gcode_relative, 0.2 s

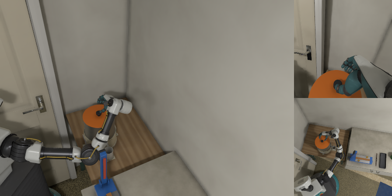R 478 -416 340, -6 59 -81, 80 51 32, 54, tips 15 12 124, 21 82 125, 4 82 126, -13 82 122, -28 84 109. Base. Camera -490 -912 1390, 73 16 -67, 28 -96 8

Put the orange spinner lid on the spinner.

G91 G1 X0.1 Y-3.7 Z18.2 A-0.2 B-1.1 C0.0 S54.3
